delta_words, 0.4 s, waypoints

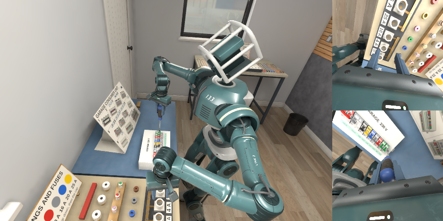R 4 620 853, 0 100 -1, -82 0 57, 29. L 21 652 361, -2 100 0, -99 -2 -16, 42. Base. Camera 847, 4 58 81, 100 -6 0

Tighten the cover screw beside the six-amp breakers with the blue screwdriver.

R left 2 down 3 away 3 cw 54 close 29 L right 0 B500500500
